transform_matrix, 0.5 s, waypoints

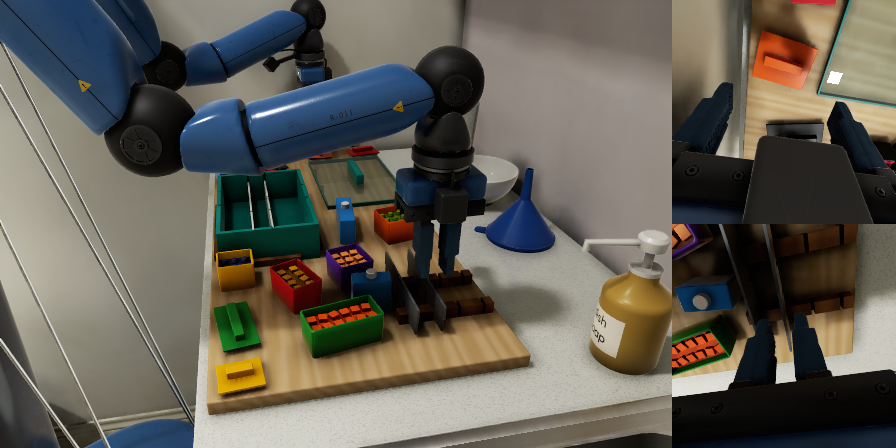R 590 -283 97, 0 0 -100, 100 0 0, 21. L 529 357 107, 0 0 -100, 0 -100 0, 94. Base. Camera 370 -827 445, 16 88 -45, 98 -18 -2
right matrix: 0.001 1.000 -0.001 0.590 1.000 -0.001 -0.001 -0.283 -0.001 -0.001 -1.000 0.097; gripper: 0.021
left matrix: 1.000 0.000 -0.001 0.529 0.000 -1.000 0.000 0.357 -0.001 0.000 -1.000 0.107; gripper: 0.094
base: 0.000 0.000 0.000

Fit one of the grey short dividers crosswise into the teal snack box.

right matrix: 0.001 1.000 -0.001 0.590 1.000 -0.001 -0.001 -0.283 -0.001 -0.001 -1.000 0.060
left matrix: 1.000 0.000 0.000 0.529 0.000 -1.000 0.000 0.357 0.000 0.000 -1.000 0.107
